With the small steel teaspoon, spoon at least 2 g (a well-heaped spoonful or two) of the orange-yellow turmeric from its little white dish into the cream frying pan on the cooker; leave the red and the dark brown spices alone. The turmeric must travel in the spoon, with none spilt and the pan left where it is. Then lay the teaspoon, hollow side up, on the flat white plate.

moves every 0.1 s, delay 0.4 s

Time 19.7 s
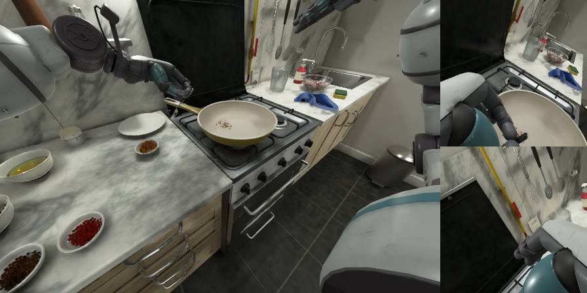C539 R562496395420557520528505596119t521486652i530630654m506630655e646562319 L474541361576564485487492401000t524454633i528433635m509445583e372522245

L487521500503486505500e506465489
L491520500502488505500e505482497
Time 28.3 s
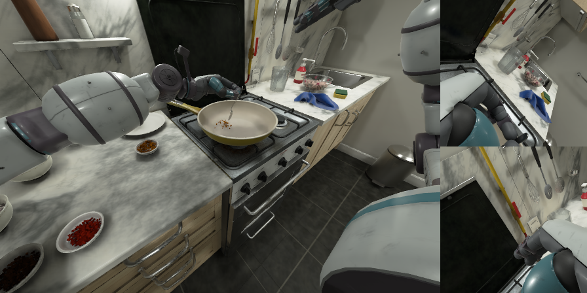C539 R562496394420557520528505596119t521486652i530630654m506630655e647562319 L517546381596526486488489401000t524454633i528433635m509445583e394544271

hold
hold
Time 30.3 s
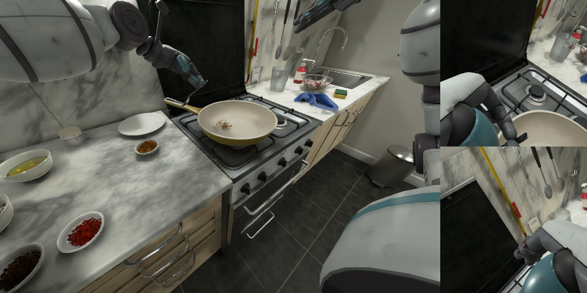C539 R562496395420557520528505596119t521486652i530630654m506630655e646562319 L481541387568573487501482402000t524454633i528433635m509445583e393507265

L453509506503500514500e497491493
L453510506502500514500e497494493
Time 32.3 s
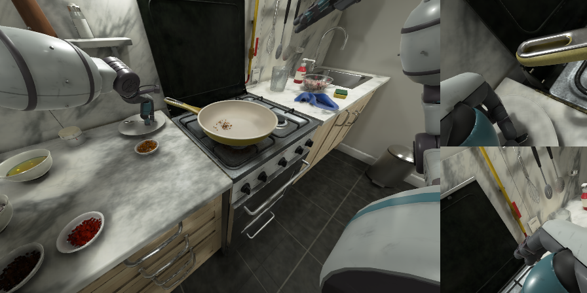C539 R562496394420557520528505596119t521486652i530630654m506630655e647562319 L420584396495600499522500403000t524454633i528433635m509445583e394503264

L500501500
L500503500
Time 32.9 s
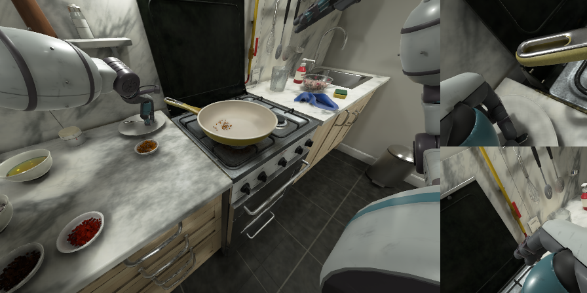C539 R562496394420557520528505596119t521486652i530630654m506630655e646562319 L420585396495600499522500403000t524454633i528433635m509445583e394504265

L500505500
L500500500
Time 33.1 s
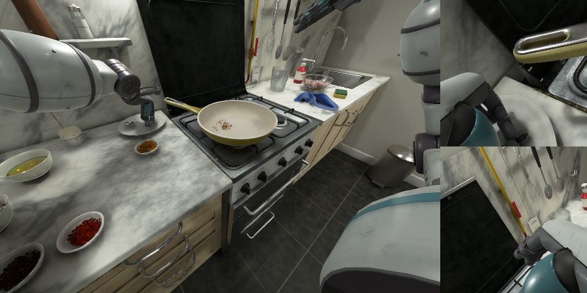C539 R562496394420557520528505596119t521486652i530630654m506630655e646562319 L420586396495600499522500403000t524454633i528433635m509445583e394504265

hold
hold
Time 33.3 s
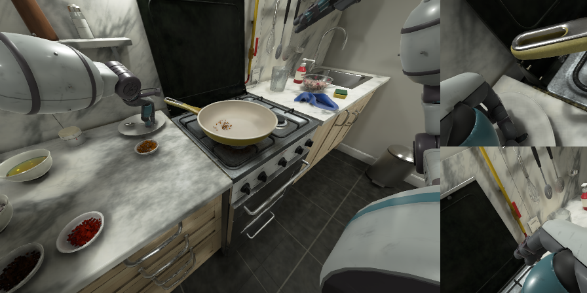C539 R562496394420557520528505596119t521486652i530630654m506630655e646562319 L420587396495600499522500403000t524455633i528433635m509445583e394505265

hold
hold
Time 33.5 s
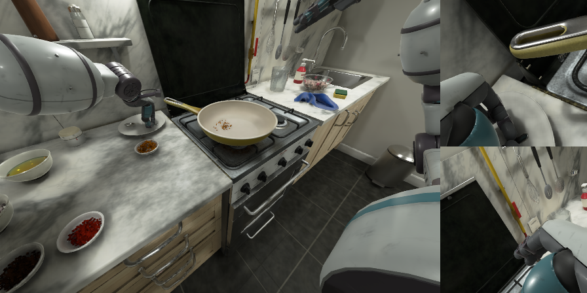C539 R562496394420557520528505596119t521486652i530630654m506630655e646562320 L420587397495600499522500403000t524455633i528433635m509445583e393505265

hold
Lt500498500i500502499
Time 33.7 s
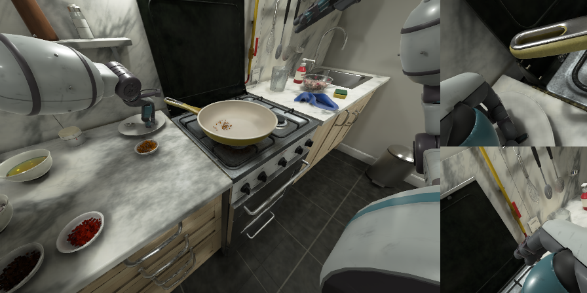C539 R562496394420557520528506596119t521486652i530630654m506630655e646562319 L420587396495600499522500403000t524455633i528433635m509445583e394505265

Lt500499500i500501500
Lt500501500i500499500
hold
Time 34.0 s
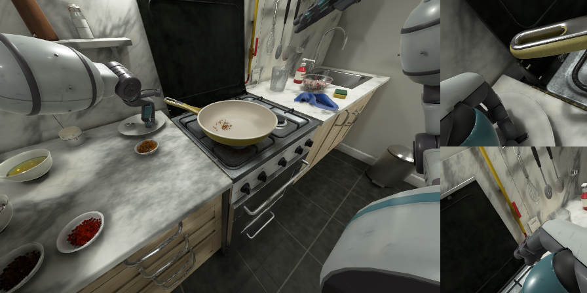C539 R562496394420557520528505596119t521486652i530630654m506630655e646562319 L420587396495600499522500403000t524455633i528433635m509445583e394505265

Lt500502500i500498500
Lt500503500i499496500m500500502
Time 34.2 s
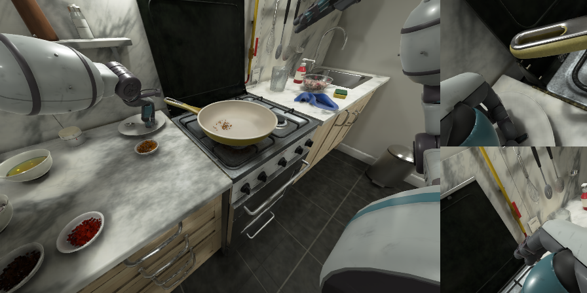C539 R562496394420557520528505596119t521486652i530630654m506630655e646562319 L420587396495600499522500403000t524455633i528433635m509445583e394505265

Lt500505500i499494500
Lt500507500i498489500m500501505
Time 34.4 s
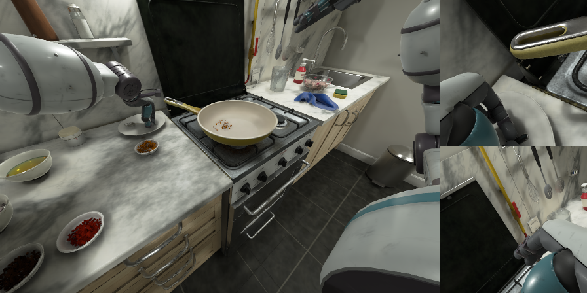C539 R562496394420557520528505596119t521486652i530630654m506630655e646562319 L420587396495600499522500403000t524455634i528433635m509445583e394505265

Lt500508500i499490500m500501506
Lt500504500m499501506
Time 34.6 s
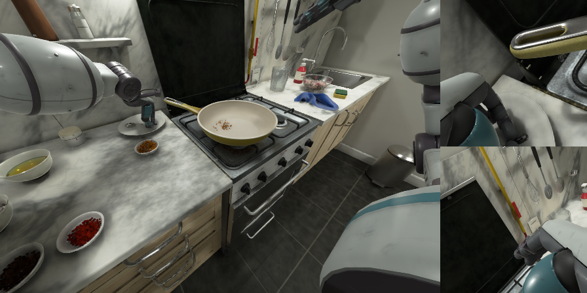C539 R562496394420557520528505596119t521486652i530630654m506630655e646562319 L420587396495600499522500403000t524456633i528432635m509445583e394505265

Li499496501m499500504
Lm500500503
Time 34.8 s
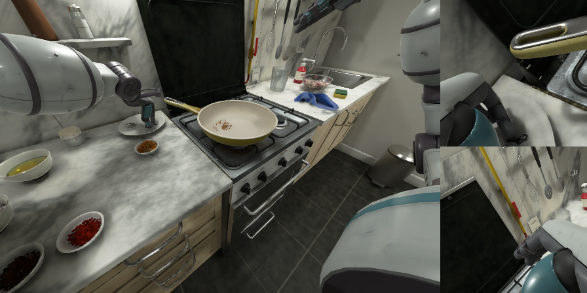C539 R562496394420557520528505596119t521486652i530630654m506630655e646562319 L420587396495600499522500403001t524458634i527429635m509445584e394505265

L500499500
L500497500
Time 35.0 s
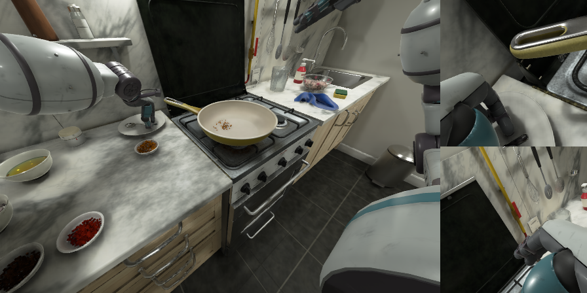C539 R562496394420557520528505596119t521486652i530630654m506630655e646562319 L420587396495600499522500403009t524463633i526422634m509446588e394505265

L500493500
L500485500i500501500
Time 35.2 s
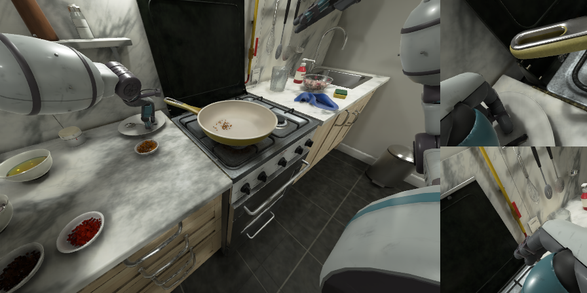C539 R562496394420557520528505596119t521486652i530630654m506630655e646562319 L420587396495600499522500403011t524464633i526420635m508446591e394505265

L500479499
L501475494503500500500e497484491
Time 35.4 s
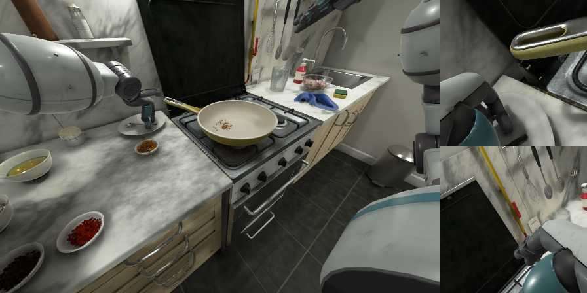C539 R562496394420557520528505596119t521486652i530630654m506630655e646562319 L420587396495600499522500403012t524464633i526419635m509446592e394505265

L503475488506500501500e492479483
L505473480509500502500e481487475
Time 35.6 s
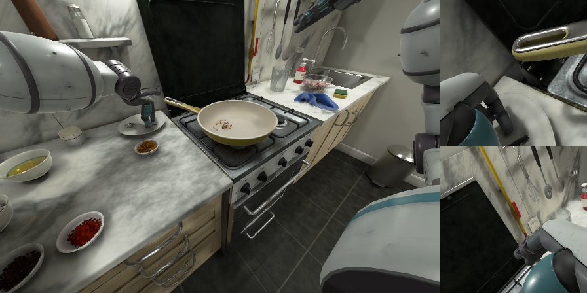C539 R562496394420557520528506596119t521486652i530630654m506630655e646562319 L420586396495600499522500403012t524464633i526418635m509446593e394505265

L506471473512500503500e474489466
L506471467516500504500
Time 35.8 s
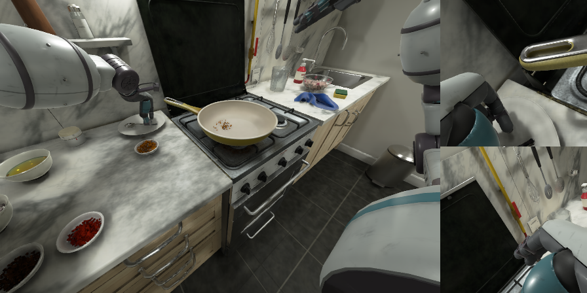C539 R562496394420557520528506596119t521486652i530630654m506630655e646562319 L420581396495600499522500403012t524464633i526419635m509446593e393503264

L508471465517500504500
L510472464517500503500
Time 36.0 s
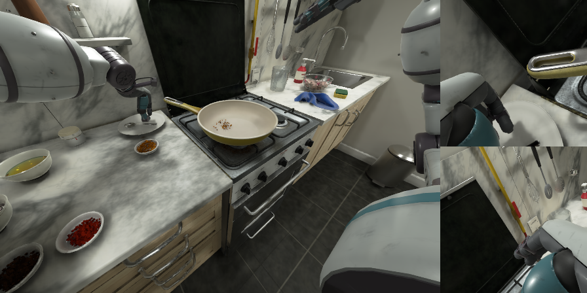C539 R562496394420557520528506596119t521486652i530630654m506630655e646562319 L420576394494600503522504403012t524464633i526419635m509446593e392498260

L509473465517500503500
L507476468515500503500e480503469
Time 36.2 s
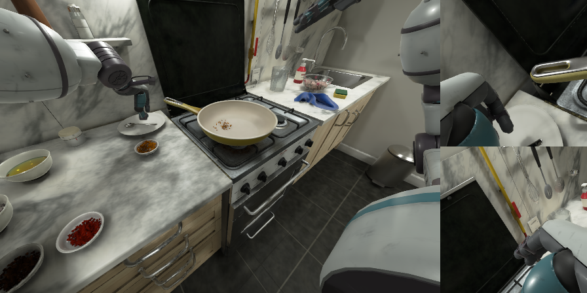C539 R562496394420557520528506596119t521486652i530630654m506630655e646562319 L422570389492599512522513403012t524464633i526419635m509446593e386496253

L506480474513500503500e486503477
L504487483509500502500e491501484
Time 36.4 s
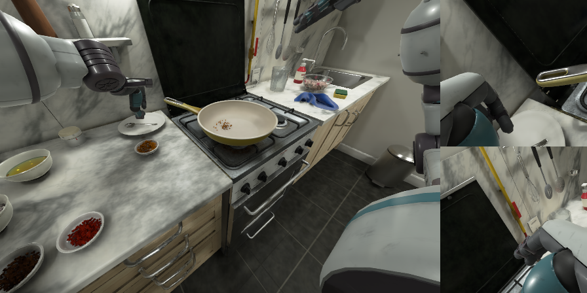C539 R562496394420557520528506596119t521486652i530630654m506630655e647562319 L423563382488596525522527406012t524464633i526419635m509446593e381493244

L502493490505500501500e495502491
L501498496e497502496
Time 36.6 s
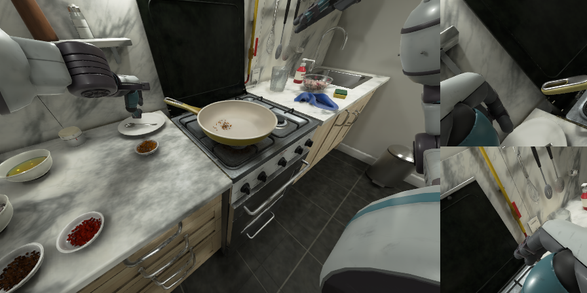C539 R562496394420557520528506596119t521486652i530630654m506630655e646562319 L425557375486592537521539410012t524464633i526419635m509446593e376493236

hold
L500500501
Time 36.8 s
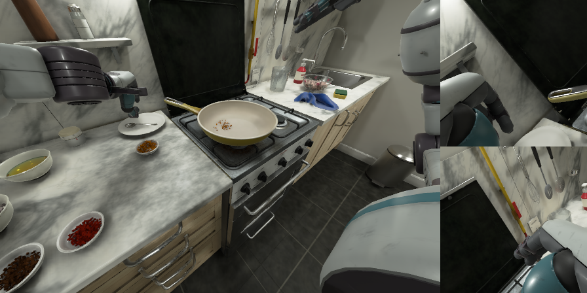C539 R562496394420557520528505596119t521486652i530630654m506630655e647562320 L427552369484587546520549415012t524464633i526419635m509446593e373494231

hold
L500500500
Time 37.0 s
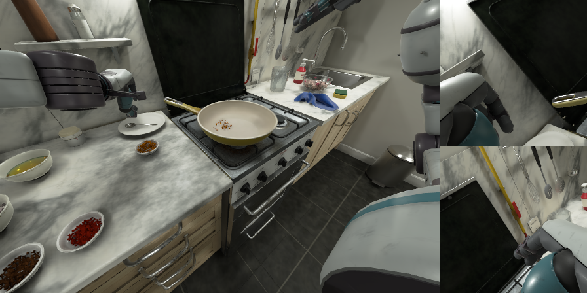C539 R562496394420557520528505596119t521486652i530630654m506630655e646562320 L427550367483585550519553417012t524464633i526419635m509446593e371494229

hold
hold
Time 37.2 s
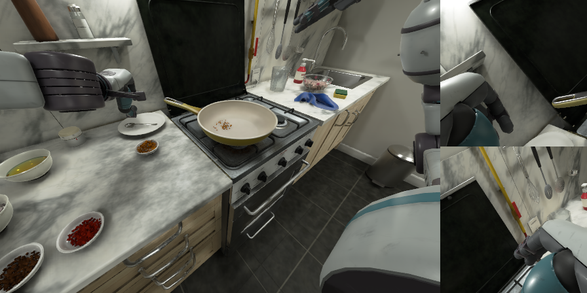C539 R562496394420557520528505596119t521486652i530630654m506630655e646562319 L427550367483585550519553417012t524464633i526419635m509446593e371494228

hold
hold
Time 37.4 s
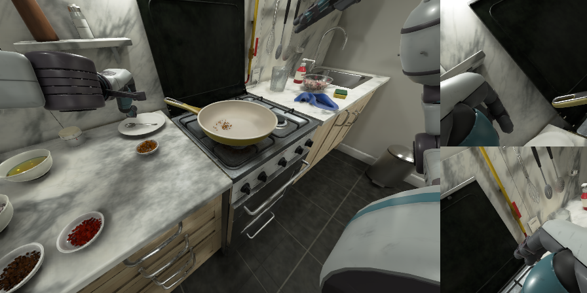C539 R562496394420557520528505596119t521486652i530630654m506630655e646562319 L427550367483585550519553417012t524464633i526419635m509446593e371494228

hold
hold
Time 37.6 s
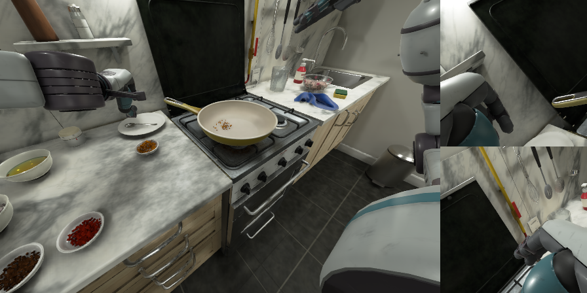C539 R562496394420557520528505596119t521486652i530630654m506630655e646562319 L427550367483585550519553417012t524464633i526419635m509446593e371494228

hold
hold
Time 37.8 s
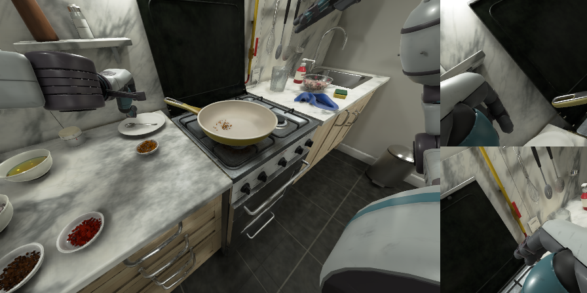C539 R562496394420557520528505596119t521486652i530630654m506630655e646562319 L427550367483585550519553417012t524464633i526419635m509446593e371494228

hold
hold
